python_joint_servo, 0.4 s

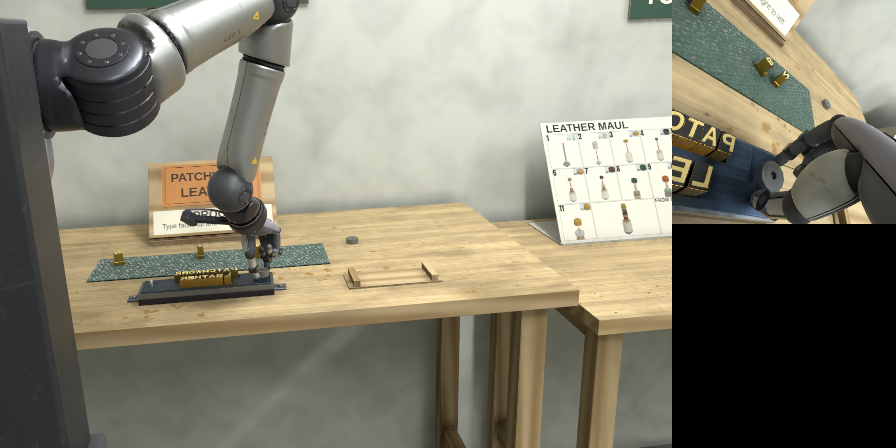R joints 129 43 -13 130 2 52 -21, 367 -323 36, 6 -3 -100, 88 -47 7, 18, tips 12 18 105, 13 60 106, 6 36 62, -9 34 55. Torso joints 836. Base. Camera -750 -312 435, 95 -12 -28, -14 -99 -3
arm.servo_j([2.250, 0.753, -0.232, 2.277, 0.029, 0.901, -0.373])
arm.gripper.move(0.018)
arm.move_thumb(0.012, 0.018, 0.105)
arm.move_index(0.013, 0.060, 0.106)
arm.move_middle(0.006, 0.036, 0.062)
arm.move_ring(-0.009, 0.034, 0.055)
torso.move(0.836)
base.move(0.000, 0.000, 0.000)

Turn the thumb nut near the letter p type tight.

arm.servo_j([2.258, 0.783, -0.278, 2.253, -0.148, 0.845, -0.390])
arm.gripper.move(0.017)
arm.move_thumb(0.013, 0.018, 0.105)
arm.move_index(0.012, 0.060, 0.106)
